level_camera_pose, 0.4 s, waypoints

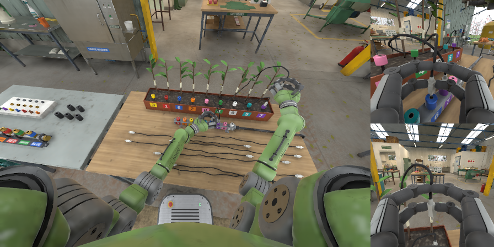R 502 392 537, 25 -12 96, 97 -5 -26, 0, tips 19 -8 131, 18 5 132, -18 10 129, -18 -14 131. L 186 614 489, 81 -2 59, 59 0 -81, 0, tips 17 8 129, 18 -5 129, -18 -12 128, -18 11 127. Base. Head 0 55. Camera 1522, 0 82 57, 100 0 0
R626598384525488596597495474000t500500500i500500500m500500500r500500500 L546654372581498559559500419000t500500500i500500500m500500500r500500500 B500500500 E500500

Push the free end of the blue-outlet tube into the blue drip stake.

Rt499527474i500462457m500464468r500539465 L546657372581498559559500419001t501477480i500533467m500534471r500467473
